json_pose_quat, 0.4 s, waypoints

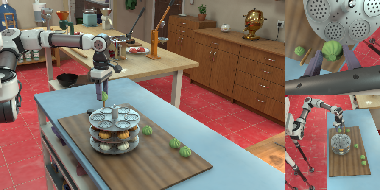R 656 58 207, 0 -1 -100, -85 -53 0, 47. Base. Camera 68 -922 706, 58 71 -40, 78 -62 4
{"arm": {"position": [0.656, 0.058, 0.207], "rotation": [0.002, 0.875, -0.484, 0.002], "gripper": 0.047}, "base": [0.000, 0.000, 0.000]}

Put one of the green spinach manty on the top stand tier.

{"arm": {"position": [0.603, -0.039, 0.210], "rotation": [0.005, 0.934, -0.358, 0.002], "gripper": 0.044}}
